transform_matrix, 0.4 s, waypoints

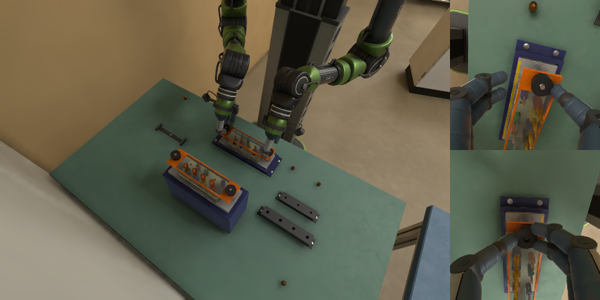R 400 -43 88, -3 -1 -100, -99 -13 3, 16, tips 0 -17 144, 12 16 146, -12 16 146. L 380 128 83, 1 0 -100, 99 12 1, 53, tips 0 40 146, 12 -30 147, -12 -30 147. Base. Camera 825 255 763, -43 -31 -85, -56 83 -2
right matrix: 0.133 -0.990 -0.034 0.400 -0.991 -0.133 -0.008 -0.043 0.003 0.035 -0.999 0.088; gripper: 0.016; thumb: 0.000 -0.017 0.144; index: 0.012 0.016 0.146; middle: -0.012 0.016 0.146
left matrix: -0.124 0.992 0.009 0.380 0.992 0.124 0.005 0.128 0.004 0.010 -1.000 0.083; gripper: 0.053; thumb: 0.000 0.040 0.146; index: 0.012 -0.030 0.147; middle: -0.012 -0.030 0.147
base: 0.000 0.000 0.000

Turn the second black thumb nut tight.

right matrix: 0.133 -0.991 -0.032 0.400 -0.991 -0.133 -0.004 -0.043 -0.001 0.033 -0.999 0.086; gripper: 0.001; thumb: 0.000 0.004 0.135; index: 0.012 -0.003 0.139; middle: -0.012 -0.004 0.138
left matrix: -0.118 0.993 -0.004 0.397 0.993 0.118 0.005 0.121 0.005 -0.004 -1.000 0.083; gripper: 0.041; thumb: 0.000 0.028 0.145; middle: -0.012 -0.031 0.147
base: 0.000 -0.001 0.000
